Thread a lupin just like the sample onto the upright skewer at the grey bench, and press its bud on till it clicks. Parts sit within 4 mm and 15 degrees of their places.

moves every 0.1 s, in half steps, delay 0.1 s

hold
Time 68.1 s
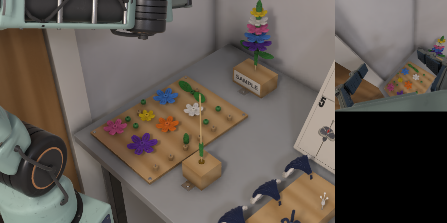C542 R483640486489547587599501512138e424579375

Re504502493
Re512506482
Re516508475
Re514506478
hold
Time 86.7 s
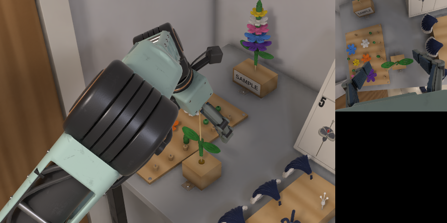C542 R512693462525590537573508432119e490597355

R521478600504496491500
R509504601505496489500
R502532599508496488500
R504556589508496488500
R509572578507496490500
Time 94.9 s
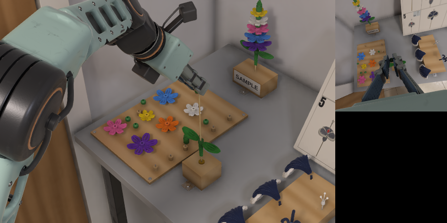C542 R508666455541581543572500431012e466580343

R501504503
R500506500
R500508500
R500510500
R500510500
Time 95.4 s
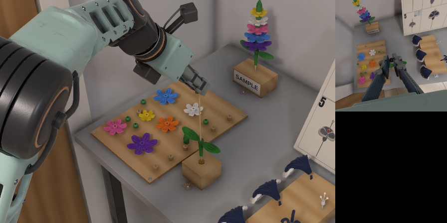C542 R509667456541581543572500431012e467581344

R500508500
hold
hold
hold
R500520500
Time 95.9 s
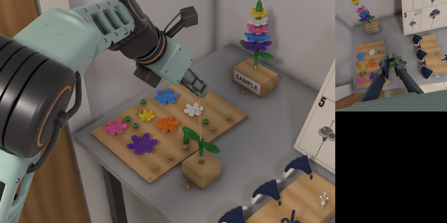C542 R509669456541581543572500431012e467581345

R500542500
R500562500
R499572497
R499576497
R498574499
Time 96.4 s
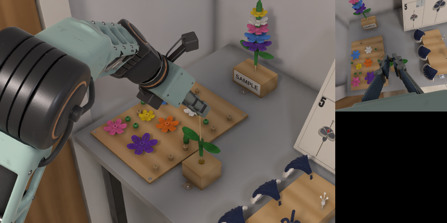C542 R509683456541581542572500431012e470583349

R498562499e526518526
R498550499
R500534500
R500520500
R501508498
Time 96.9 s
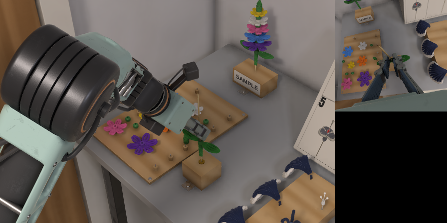C542 R509697456541581543572500431012e475587356

hold
R500500500
hold
hold
hold
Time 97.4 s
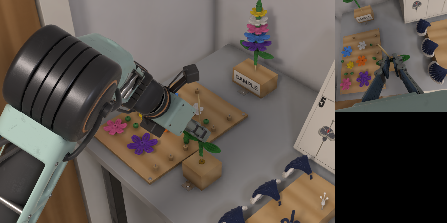C542 R509698456541581543572500431012e476587357

R500500500500500500540
R500500500500500500540
R500500500500500500540
R500500500500500500540
R500500500500500500540
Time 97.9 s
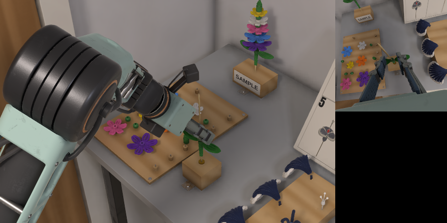C542 R509698456541581543572500431041e476587357

R500500500500500500535
hold
hold
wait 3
R498498499
R495496497
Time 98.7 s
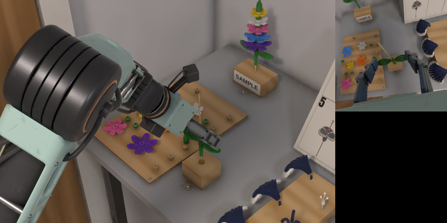C542 R509698456541581542572500431083e476587357

R480488490
R465476487497502501500
R447460501
R431458522498502503500
R422484535497504505500
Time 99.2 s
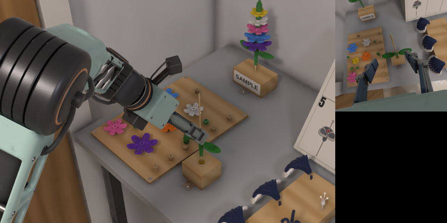C542 R499691455541581541571500430083e469583355

R423520541495504504500
R433552540496504502500e525534568
R444568538498504503500
R454574542497504505500
R462570552498502503500
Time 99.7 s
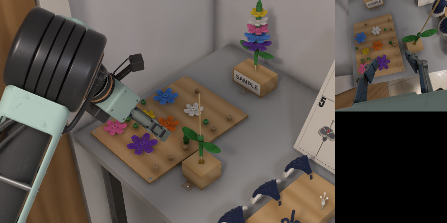C542 R481701466539584537568500427083e471589369

R471560548499502502500
R481546540499502502500
R489532524
R495524511
R498512503
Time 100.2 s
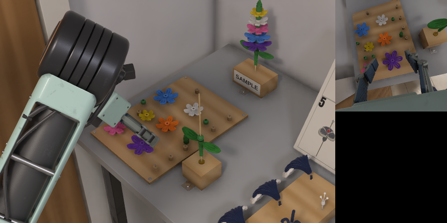C542 R475715476539586534567499426083e474601386

R501504503
hold
hold
R501504498
R504510498
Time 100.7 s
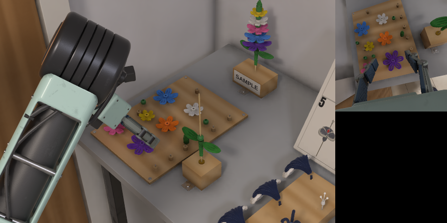C542 R475716476539585535567500426083e475602387

R504520498
R500526500
R499524502
R500520500
R498514499
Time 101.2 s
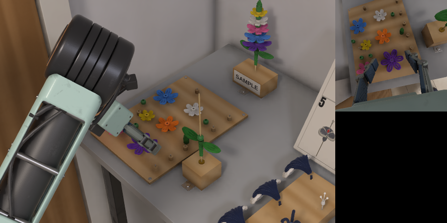C542 R476721476539585535567500426083e475605390

R498508499
R500504500
hold
hold
hold
R500500500500500500479
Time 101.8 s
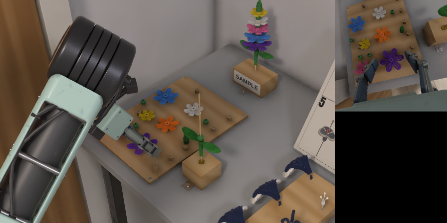C542 R476723476539585535567500426083e476606391

hold
hold
hold
hold
hold
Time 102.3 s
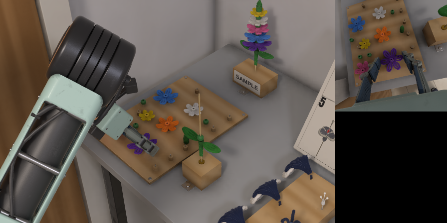C542 R476723476539585535567500426065e476606391

hold
hold
hold
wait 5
R502496501
R502492501
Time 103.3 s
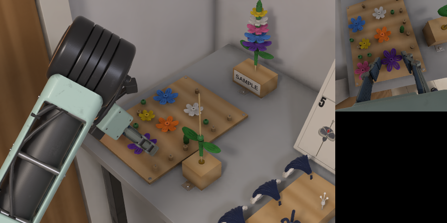C542 R476723476539585535567500426062e476606391

R500486500
R501476498e504490486
R503454495
R509436489500498500500
R519424479
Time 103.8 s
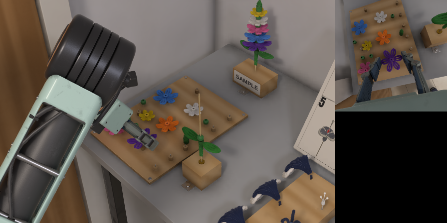C542 R476717476539586535567500426062e476602387

R530420469500498500500
R535424461499496502500
R537426457e491458422
R538428453498498499500e486460422
R537428450498498499500
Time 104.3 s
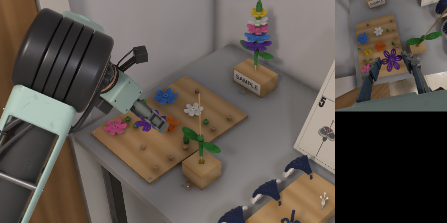C542 R484696467537586536569501428062e473589368

R533430450500496500500
R533430450
R534430451498498499500
R537432455e474482438
R540444468e495494452
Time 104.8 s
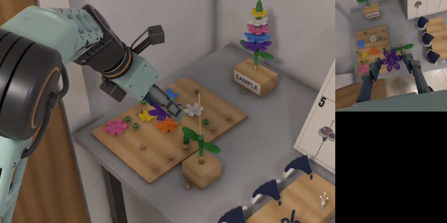C542 R493676453536585537572500430062e463579347

R541458481500498500500e508502469
R532476495e514504485
R524488499e514506497
Re509504501
R504500500
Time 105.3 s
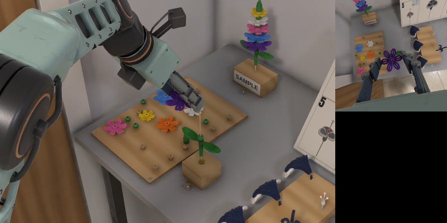C542 R502666448536585538572500431062e464579339

hold
hold
R510500514
R521500526
R527502532
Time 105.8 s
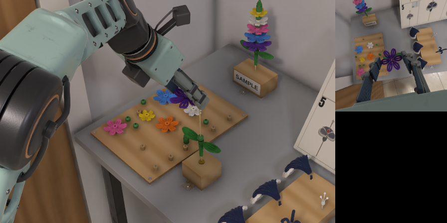C542 R504666450536585538572500431062e465580340

R524502530
R516502523500500500500
R510500514
R504502505
R500504500
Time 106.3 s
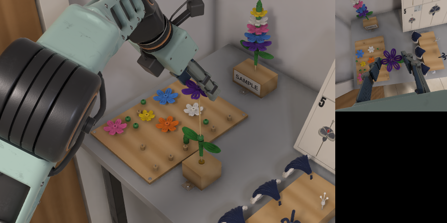C542 R509667456536586537572500431062e473583346

R500508500
R500510500
R500510500
R500510500
hold
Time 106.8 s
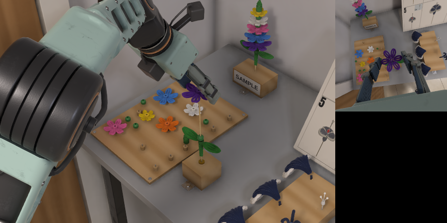C542 R509669456536586537572500431062e473584346

hold
hold
hold
R500518500
R501538498
R500556500
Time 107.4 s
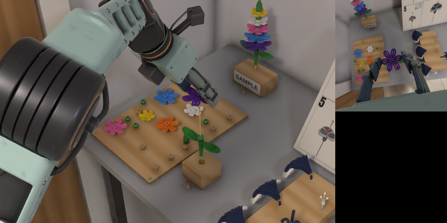C542 R509672456536586537572500431062e473584347

R498564499
R498568499
R501566498
R501556498
R498544499
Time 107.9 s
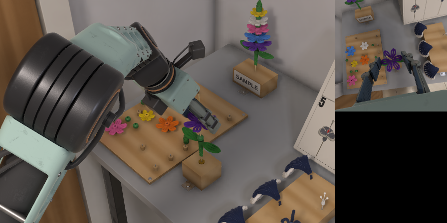C542 R509690456536586537572499431062e477587352

R498530499
R500518500
hold
hold
R501500498
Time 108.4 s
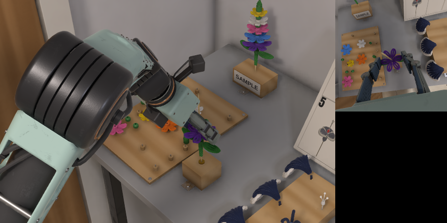C542 R509696456536585537572500431062e479589356

hold
hold
hold
R500500500500500500523
hold
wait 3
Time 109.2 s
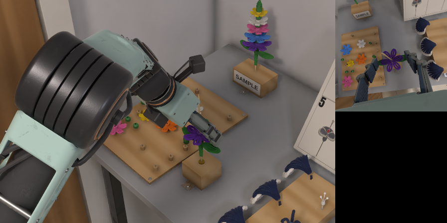C542 R509696456536585537572500431085e479589356

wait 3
R498500499
hold
R491492492500498500500
R475480479500496500500
R455470481500494500500
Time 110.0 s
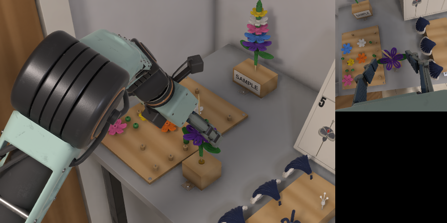C542 R508695454536586537573500431085e478588355

R437464502500490500500
R427474529500486500500e483492504
R427496553500484500500
R432518568502484501500
R435530575502484501500
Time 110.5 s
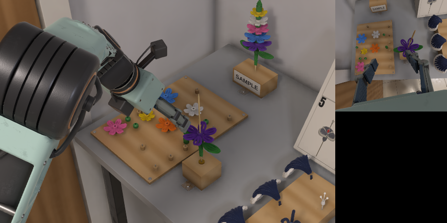C542 R490689461532585542580500440085e472584354

R439532575503482499500
R444536576501482498500
R449540574500482500500
R451544576502482501500e522552569
R457548577504484500500e516556570
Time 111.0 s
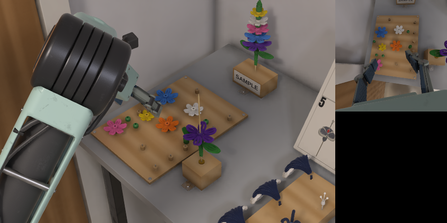C542 R475699481525585546589499454085e477594373

R461552579503484499500e509558570
R469550570503486499500e505556563
R478544552503490499500
R487534535503494499500
R493528522503496499500
